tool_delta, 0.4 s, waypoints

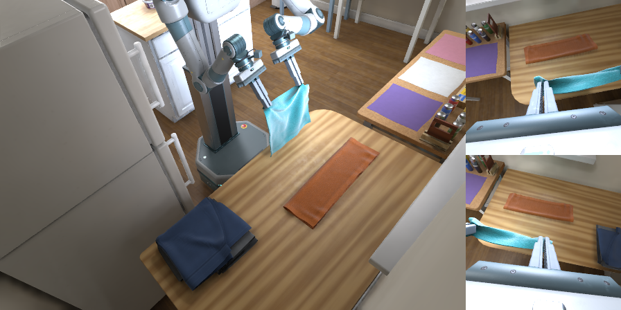R 40 806 930, 42 82 -38, -68 0 -74, 5. L 188 821 1072, 37 82 -43, -76 0 -65, 5. Base. Camera 1882, -9 76 64, 99 12 0

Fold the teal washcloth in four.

R500500499501500499502 L500500500499500501502 B501500500
